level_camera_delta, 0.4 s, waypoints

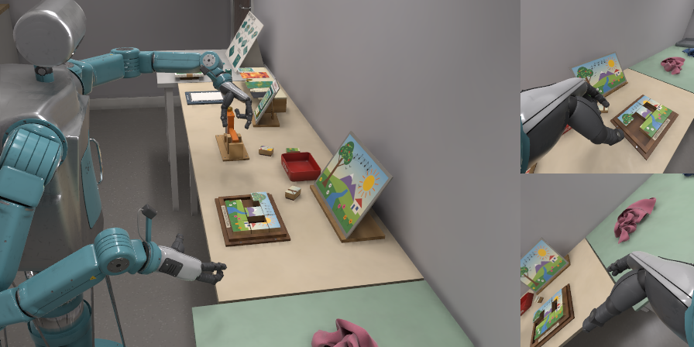R -112 686 909, 26 36 89, 82 41 -41, 96, tips 15 -12 123, 21 106 124, 4 106 125. L -57 610 1478, -8 82 -57, -99 0 14, 35, tips 15 -12 124, 15 -81 125, 6 -43 74. Base. Camera 842, 1 47 88, 100 -3 0

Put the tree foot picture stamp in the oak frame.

R500500501500500500500 L501501501500500500499t500500500i500500500m500500500 B516590499
